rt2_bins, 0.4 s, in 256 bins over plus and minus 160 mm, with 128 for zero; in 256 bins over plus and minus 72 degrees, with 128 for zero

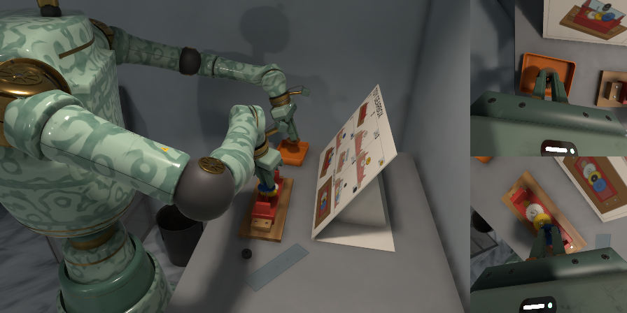R 495 -45 107, 26 22 -94, 64 -77 0, 13. L 647 239 81, 32 -17 -93, -51 -86 -1, 12. Base. Camera 349 -767 623, 8 86 -51, 99 -12 -6

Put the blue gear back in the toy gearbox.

0 128 128 121 128 128 128 255 128 128 128 128 128 128 255 128 128 128
